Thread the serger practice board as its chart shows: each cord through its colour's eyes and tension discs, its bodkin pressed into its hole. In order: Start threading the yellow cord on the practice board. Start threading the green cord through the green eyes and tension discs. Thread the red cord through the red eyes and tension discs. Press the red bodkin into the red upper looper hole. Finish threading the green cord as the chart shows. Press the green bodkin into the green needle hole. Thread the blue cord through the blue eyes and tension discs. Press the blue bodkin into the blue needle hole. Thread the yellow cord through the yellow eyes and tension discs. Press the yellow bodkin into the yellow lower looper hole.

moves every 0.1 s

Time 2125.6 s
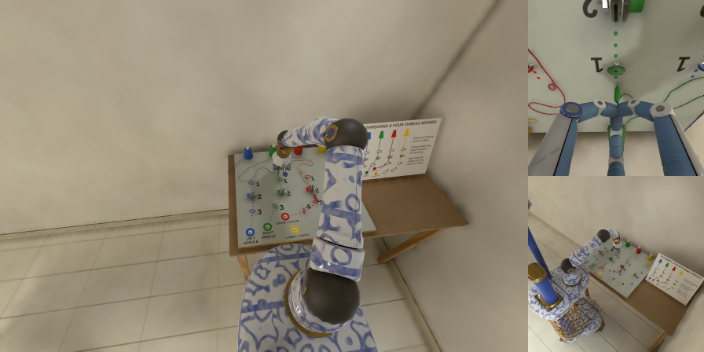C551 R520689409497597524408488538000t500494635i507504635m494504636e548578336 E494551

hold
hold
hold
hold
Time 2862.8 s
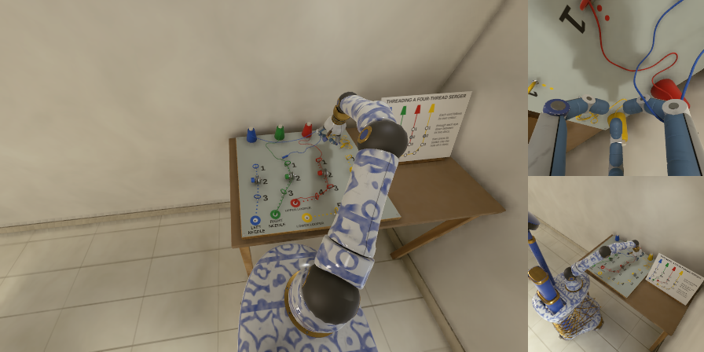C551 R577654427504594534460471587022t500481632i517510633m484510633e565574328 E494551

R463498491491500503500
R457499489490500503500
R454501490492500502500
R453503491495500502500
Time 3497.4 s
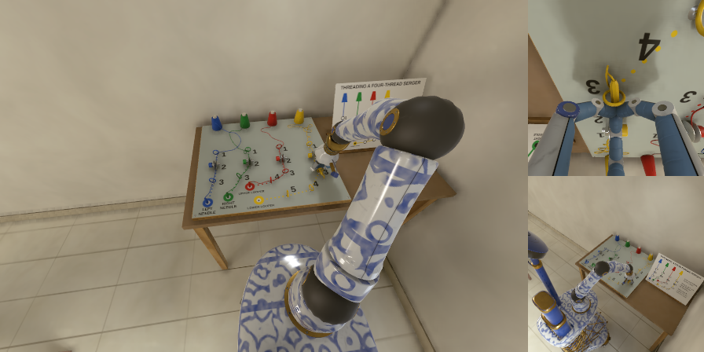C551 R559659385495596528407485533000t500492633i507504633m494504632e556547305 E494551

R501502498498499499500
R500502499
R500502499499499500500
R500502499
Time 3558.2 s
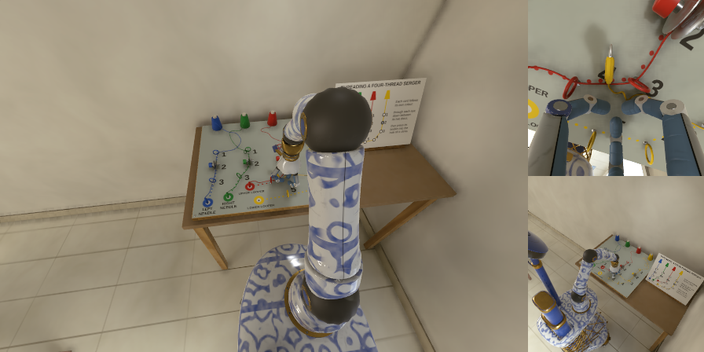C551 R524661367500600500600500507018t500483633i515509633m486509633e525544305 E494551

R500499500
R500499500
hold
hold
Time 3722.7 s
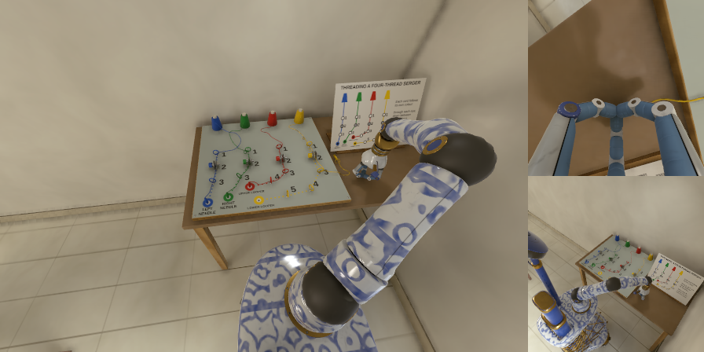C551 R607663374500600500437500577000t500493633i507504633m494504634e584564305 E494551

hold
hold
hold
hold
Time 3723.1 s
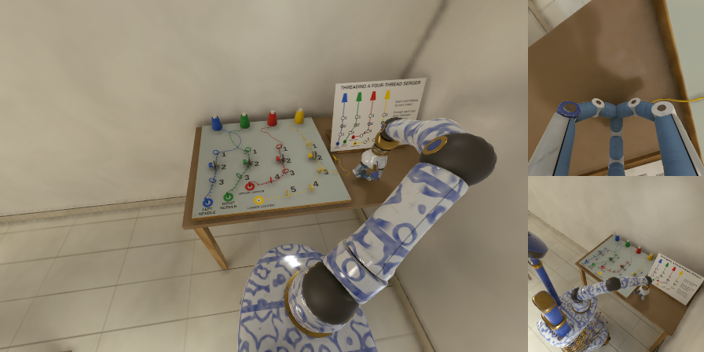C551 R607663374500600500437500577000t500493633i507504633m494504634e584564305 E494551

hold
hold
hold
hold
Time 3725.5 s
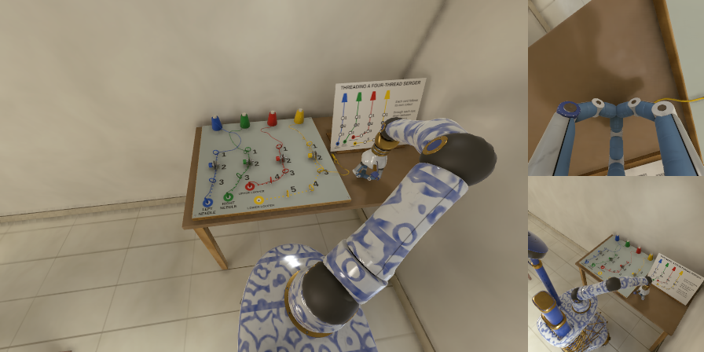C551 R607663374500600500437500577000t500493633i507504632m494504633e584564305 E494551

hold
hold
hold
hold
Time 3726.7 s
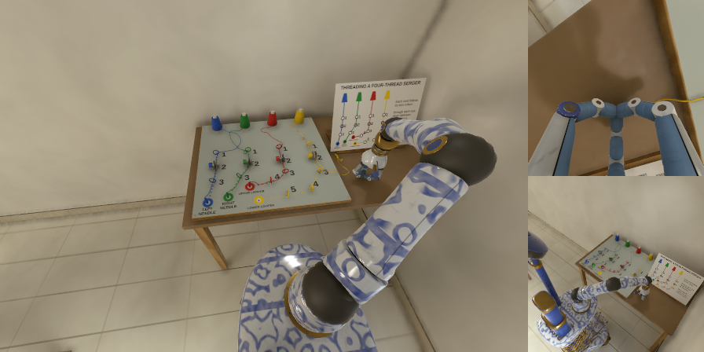C551 R607663374500600500437500577000t500493633i507504632m494504633e584564305 E494551

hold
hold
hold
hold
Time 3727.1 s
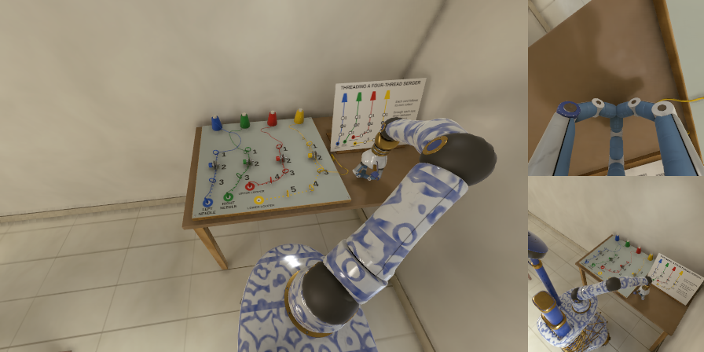C551 R607663374500600500437500577000t500493633i507504632m494504633e584564305 E494551

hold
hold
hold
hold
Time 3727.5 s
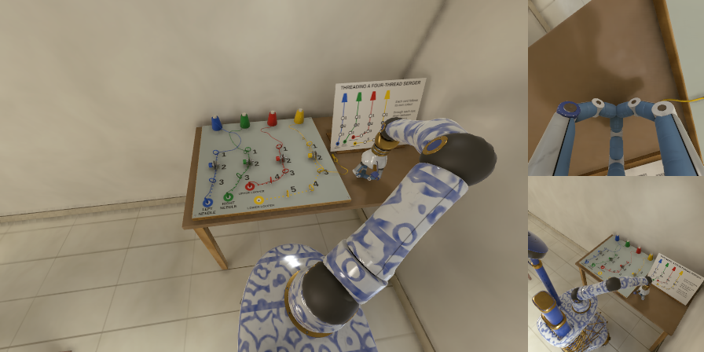C551 R607663374500600500437500577000t500493633i507504632m494504633e584564305 E494551

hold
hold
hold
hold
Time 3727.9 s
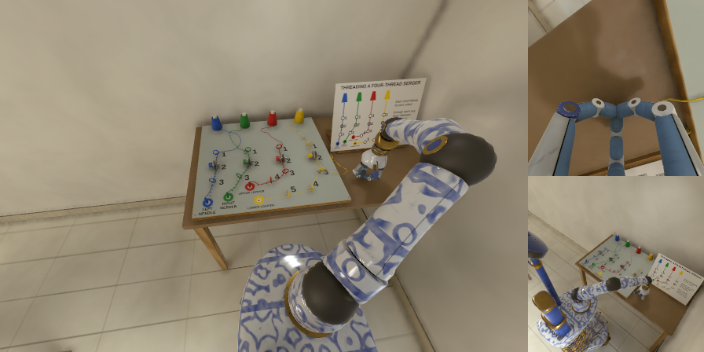C551 R607663374500600500437500577000t500493633i507504632m494504633e584564305 E494551

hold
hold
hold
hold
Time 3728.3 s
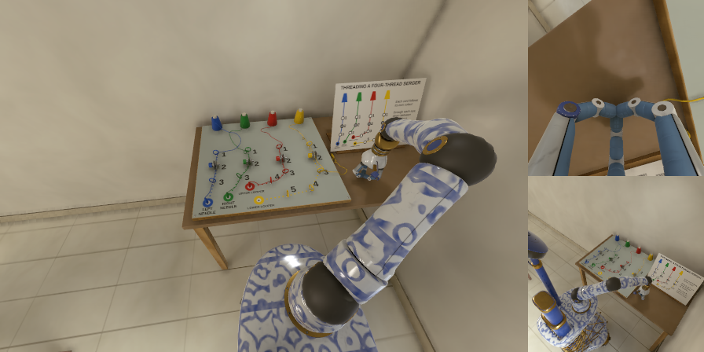C551 R607663374500600500437500577000t500493633i507504632m494504633e584564305 E494551

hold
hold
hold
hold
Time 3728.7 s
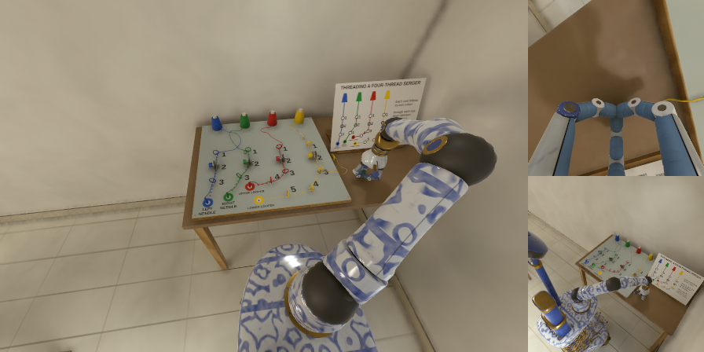C551 R607663374500600500437500577000t500493633i507504632m494504633e584564305 E494551

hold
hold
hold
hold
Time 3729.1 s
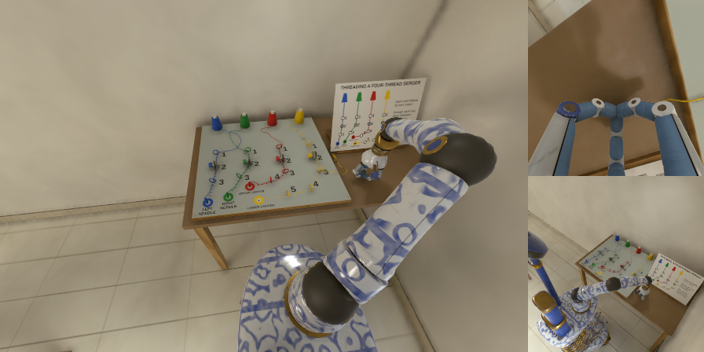C551 R607663374500600500437500577000t500493633i507504632m494504633e584564305 E494551

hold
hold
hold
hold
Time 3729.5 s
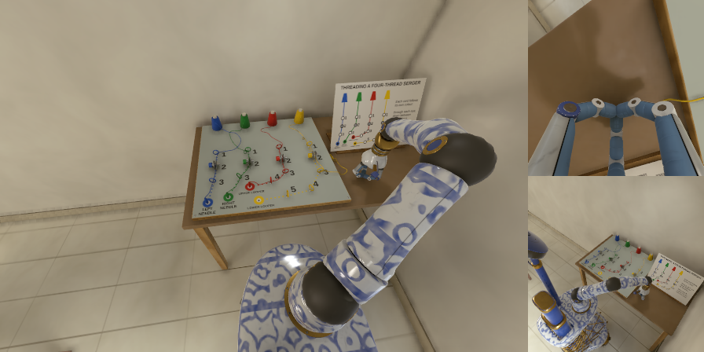C551 R607663374500600500437500577000t500493633i507504632m494504633e584564305 E494551

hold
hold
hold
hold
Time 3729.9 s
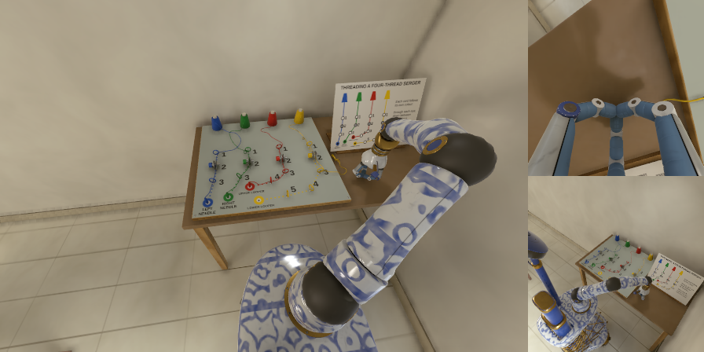C551 R607663374500600500437500577000t500493633i507504632m494504633e584564305 E494551

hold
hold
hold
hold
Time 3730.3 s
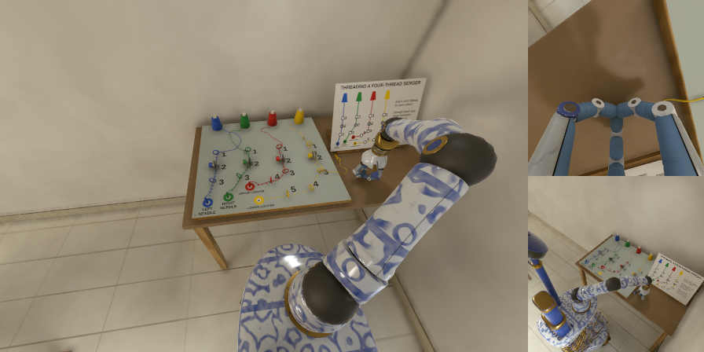C551 R607663374500600500437500577000t500493633i507504632m494504633e584564305 E494551

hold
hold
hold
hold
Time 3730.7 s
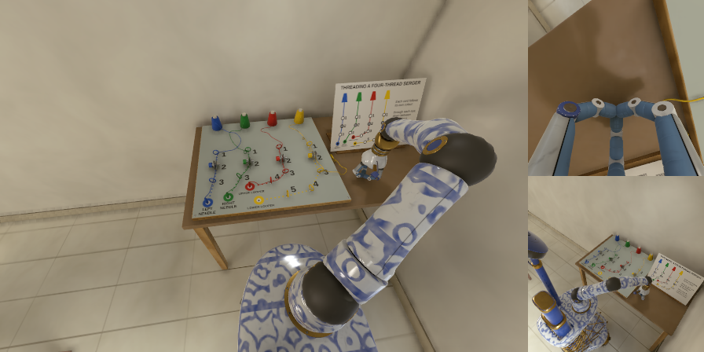C551 R607663374500600500437500577000t500493633i507504632m494504633e584564305 E494551

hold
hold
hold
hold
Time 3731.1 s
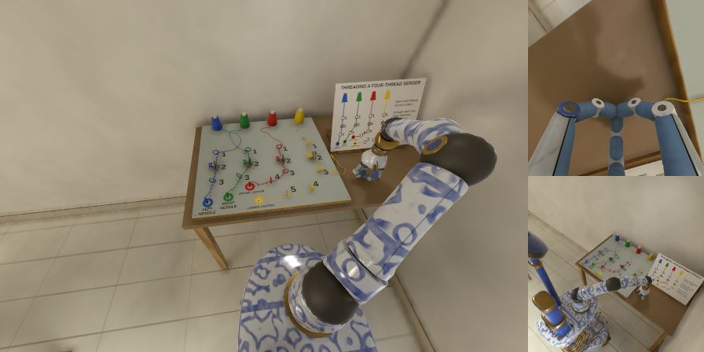C551 R607663374500600500437500577000t500493633i507504632m494504633e584564305 E494551

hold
R496497504500508500500
R492495509500515500500t500499499i500501499m500500498
R491494511500518500500t500492500i506505500m494503499
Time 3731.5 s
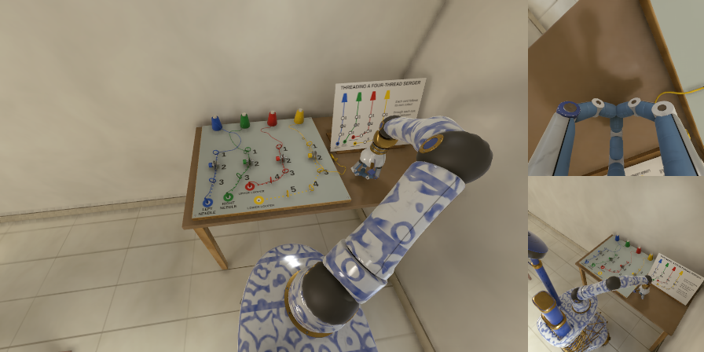C551 R605662376500600500446500584000t500492633i507504632m494504633e582564307 E494551

R491495510500518500500t500488500i509507500m490505499
R490495510500518500500m491505500e494501506
R490495510500518500500t500495500i505503501e495501507
R491496510500518500500t500499500m498501501
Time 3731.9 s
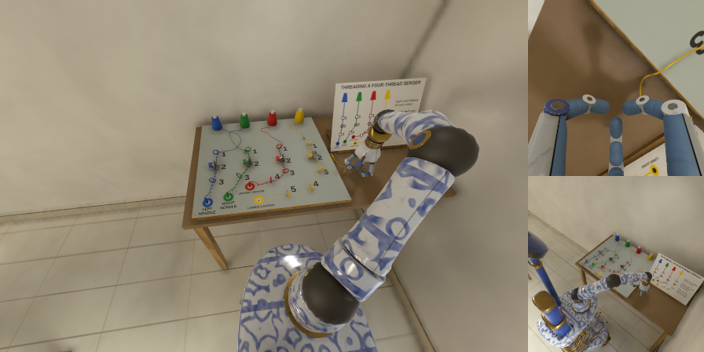C551 R601660381501600500471500596021t500481633i515510632m485509632e579564310 E494551

R491496511500518500500i500499500
R491497510500518501500t500501500
R490497510500518501500
R490497510500518500500
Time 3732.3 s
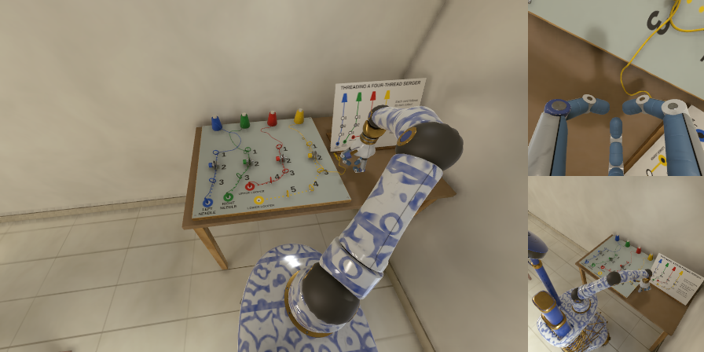C551 R597659385500600500499500600021t500482633i516509633m484509633e575564314 E494551

R491498511500518500500t500501500
R491499511500519500500i499499500m501499500
R490501510500518500500
R491505509500516500500
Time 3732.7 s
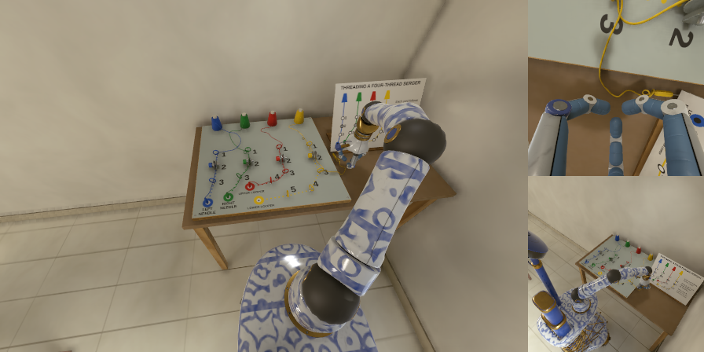C551 R593658390500600499527501596019t500483633i515509633m485509633e572566318 E494551

R493509507500513500500
R497507504501508500500
hold
R500499500
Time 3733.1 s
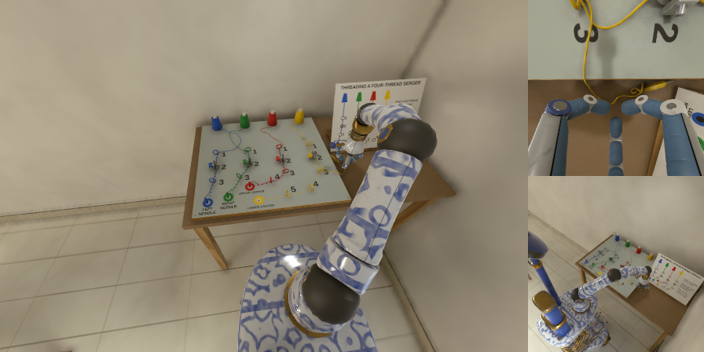C551 R591661392500600500539500592018t500483633i515508633m485508633e570567320 E494551

hold
hold
hold
hold
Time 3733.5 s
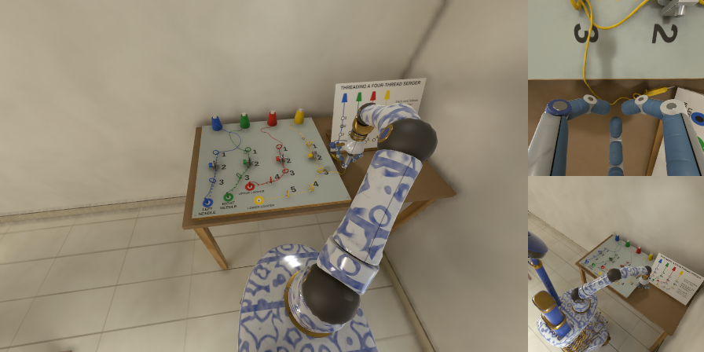C551 R591661392500600500539500592018t500483633i515508633m485508633e570567320 E494551

hold
hold
hold
hold
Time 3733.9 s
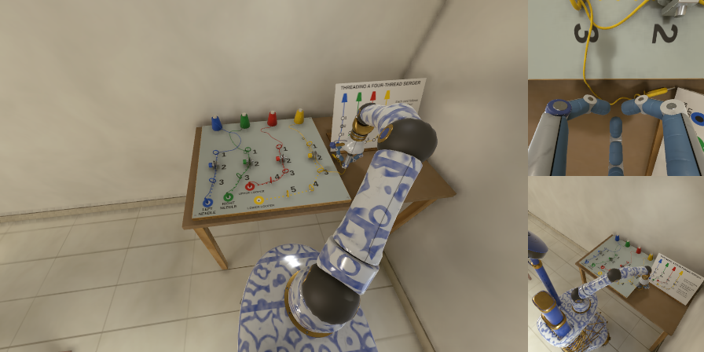C551 R591661392500600500539500592018t500483633i515508633m485508633e570567320 E494551

hold
hold
hold
hold
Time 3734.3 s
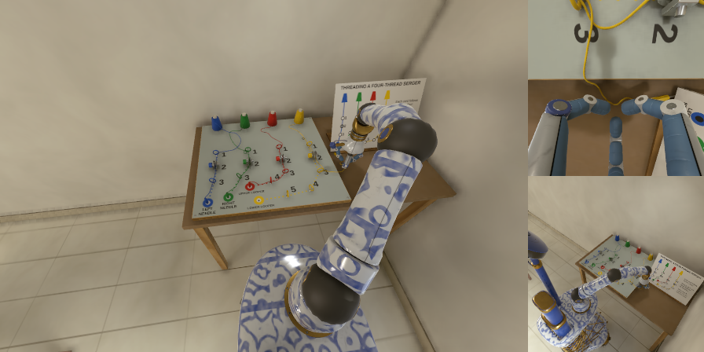C551 R591661392500600500539500592018t500483633i515508633m485508633e570567320 E494551

hold
R501504500
R502509501
R503513501
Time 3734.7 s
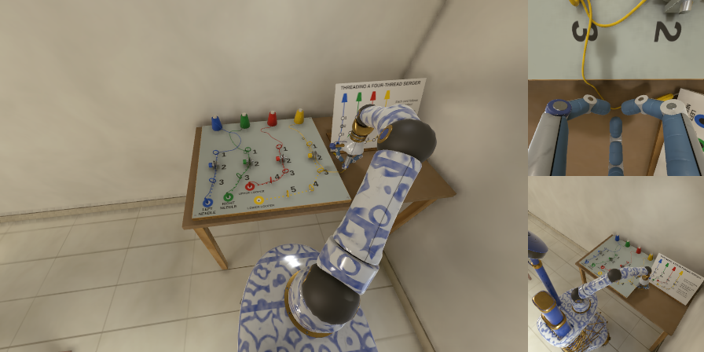C551 R591663392500600500539500592018t500483633i515508633m485508633e571568321 E494551

R503514501
R502513500
R501510500
R501507500
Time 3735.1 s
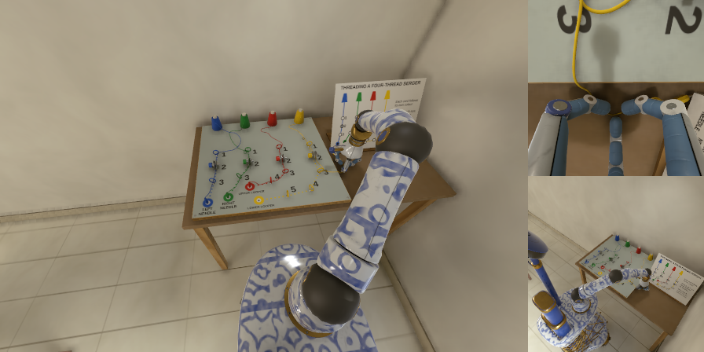C551 R592668392500600500539500592018t500483633i515508633m485508633e572570322 E494551

R500506500
hold
R500503500
hold
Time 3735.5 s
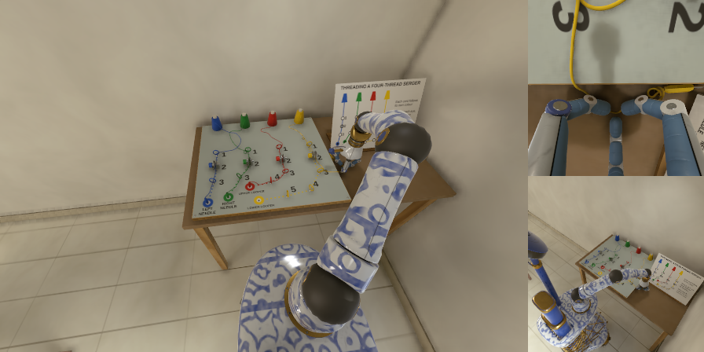C551 R592669393500600500539500592018t500483632i514508632m485508633e572571323 E494551

Rt500500501
Ri501500501
hold
hold
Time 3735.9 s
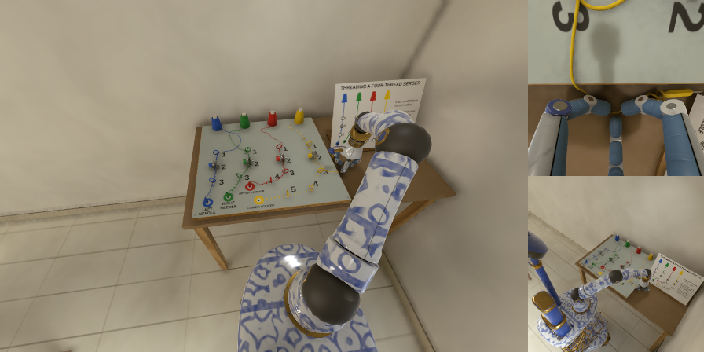C551 R592669393500600500539500592018t500483632i514508632m485508633e572571323 E494551

hold
Rt500500502
Rm500500499
hold
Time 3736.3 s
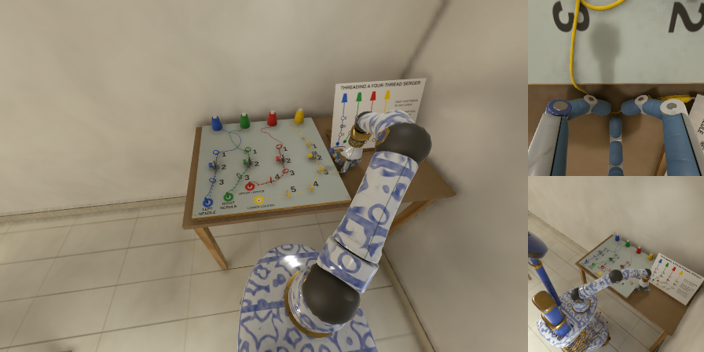C551 R592669393500600500539500592018t500483632i514508632m485508633e572571323 E494551

Rt500499502i501501502
Rt500504501i496498501m504498501
R500502501
R500501501t500504500i496497500
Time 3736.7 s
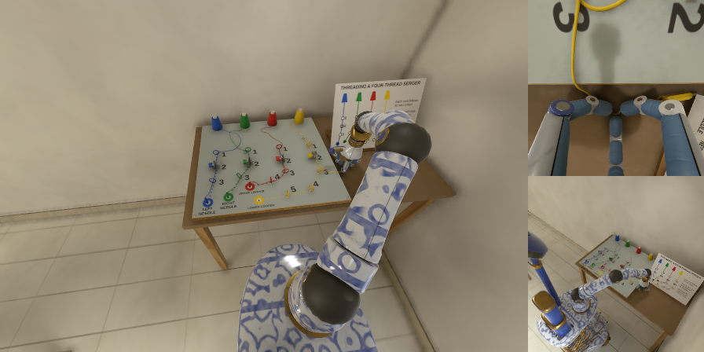C551 R592669393500600500539500592012t500486633i512507633m488507633e572571323 E494551

R500501500t500504500i496497500m505497500
Rt500504500i496497500m505497499
Rt500504500i496498500m505497499
R500500500t500505500i495498500m503498499
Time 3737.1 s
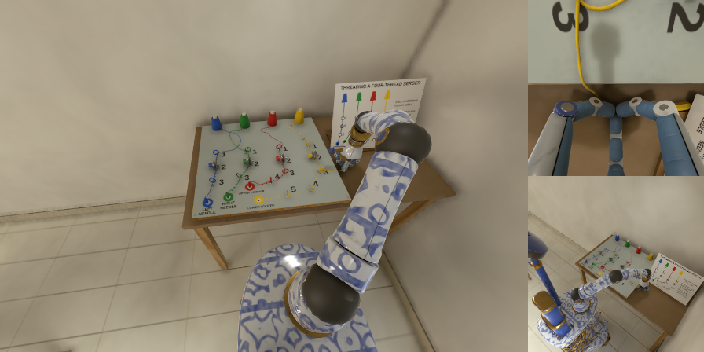C551 R592669393500600500539500592004t500490633i508504633m490506634e572571322 E494551

Rt500505500i495498500m501499499
R500501500t500505500i495498500
Rt500505500i495497500
Rt500506500i494497499
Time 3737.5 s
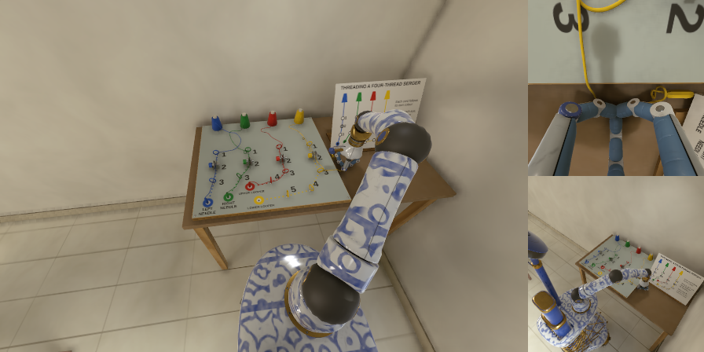C551 R592669393500600500539500592000t500494634i506504634m491505633e572571322 E494551

R500501500t500502498i497498497m503498498
Rt500505496i493496494m506496496
R501501500i492494494m507496496
hold
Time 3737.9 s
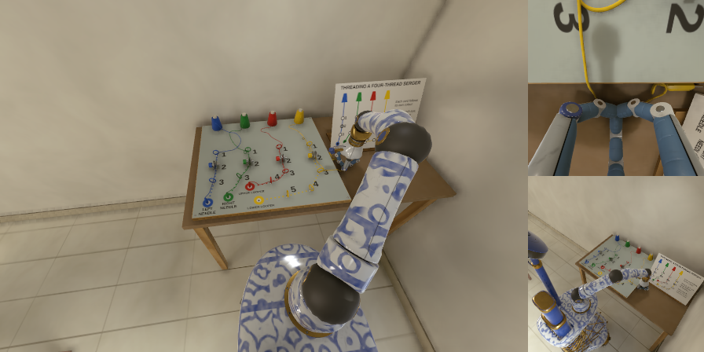C551 R592668392500600500539500592000t500495634i506504634m492505633e572571322 E494551

hold
Ri492495494
hold
hold
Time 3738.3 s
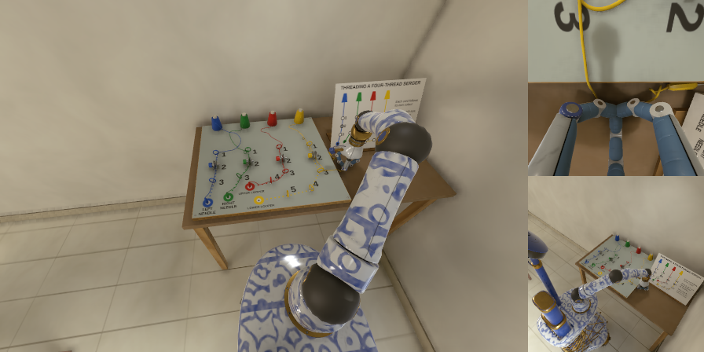C551 R592668392500600500539500592000t500495634i506504634m492504633e572571322 E494551

hold
R500499500
R500498500
R500497500
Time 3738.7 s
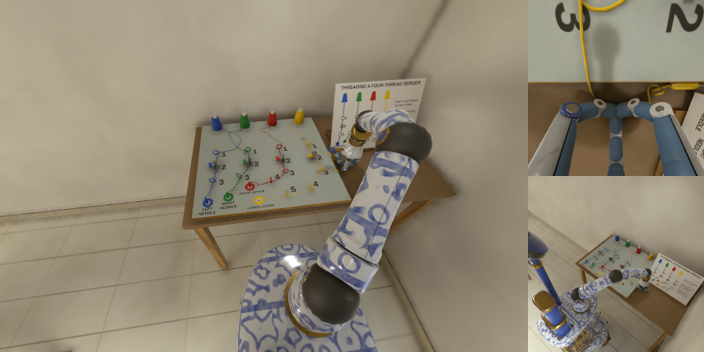C551 R592668392500600500539500592000t500495634i506504635m492504633e572570322 E494551

R500496500
hold
hold
hold
